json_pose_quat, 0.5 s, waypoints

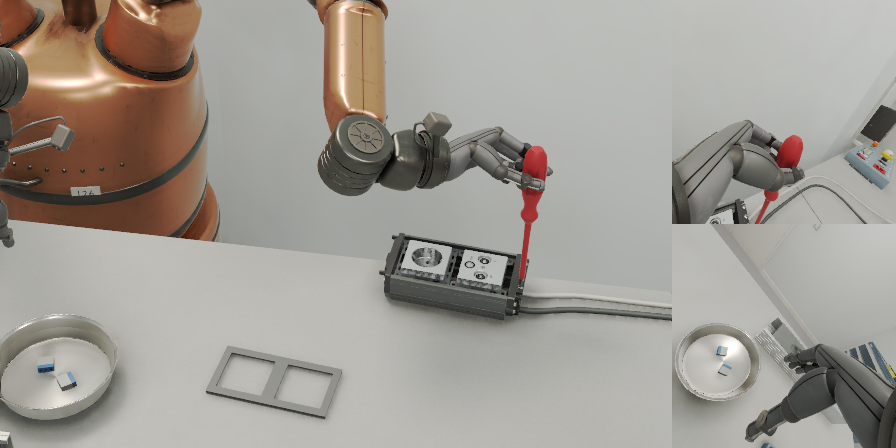R 595 113 143, 0 0 -100, 100 0 0, 81, tips 13 -10 103, 18 89 104, 3 90 105, -11 90 102. L 424 712 220, 24 92 -30, 97 -25 1, 8, tips 13 -24 105, 13 -54 106, 6 -36 62, -9 -34 55. Camera 1452 640 987, -76 -12 -64, -16 99 0
{"right": {"position": [0.595, 0.113, 0.143], "rotation": [0.000, 0.707, 0.707, 0.000], "gripper": 0.081, "thumb": [0.013, -0.010, 0.103], "index": [0.018, 0.089, 0.104], "middle": [0.003, 0.090, 0.105], "ring": [-0.011, 0.090, 0.102]}, "left": {"position": [0.424, 0.712, 0.220], "rotation": [0.361, -0.636, -0.495, -0.470], "gripper": 0.008, "thumb": [0.013, -0.024, 0.105], "index": [0.013, -0.054, 0.106], "middle": [0.006, -0.036, 0.062], "ring": [-0.009, -0.034, 0.055]}}

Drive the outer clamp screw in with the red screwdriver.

{"right": {"position": [0.595, 0.113, 0.142]}, "left": {"position": [0.425, 0.713, 0.210], "rotation": [0.345, -0.653, -0.472, -0.482], "gripper": 0.000, "thumb": [0.018, -0.066, 0.080], "index": [0.021, -0.015, 0.081], "middle": [0.006, -0.037, 0.055], "ring": [-0.009, -0.034, 0.052]}}
